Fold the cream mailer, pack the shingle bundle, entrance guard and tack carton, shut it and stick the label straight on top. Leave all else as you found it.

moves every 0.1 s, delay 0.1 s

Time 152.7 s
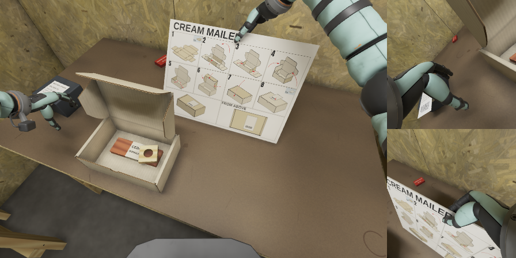C555 R533571378437575478524546586001t513530605i518543605m503544605e582551301 L404607339503600509472510404070t513502605i518420606m503420606e366558246 E500545

Rt502521491i499488494m501496497
Ri498487494m500495498
R502498499
Rm500496498
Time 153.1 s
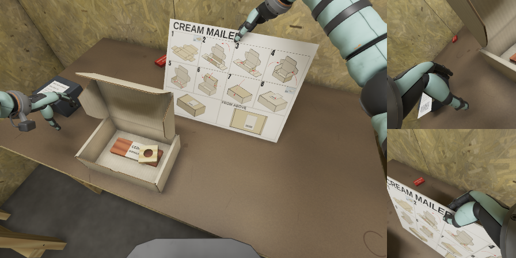C555 R533571378437575478525546585000t515532604i523542605m504542604e582551301 L404607339503600509472510404070t513502605i518420606m503420606e366558245 E500545

Ri493487494
R501497498
hold
R499495493503500500500
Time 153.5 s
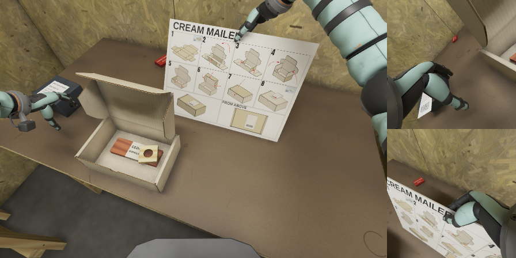C555 R533570378437575478525546586000t514533604i518543605m504543604e582551301 L404607339503600509472510404070t513502605i518420606m503420606e366558245 E500545

R496490483508500498500
R494486476510500497500
R492484474510500498500
R493482477509500498500
